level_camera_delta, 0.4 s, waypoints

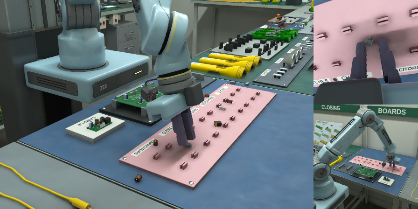R 61 295 565, 25 95 -18, -58 0 -82, 18. Base. Camera 319, 0 38 92, 100 0 0

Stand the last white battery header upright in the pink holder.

R504500502480565484500
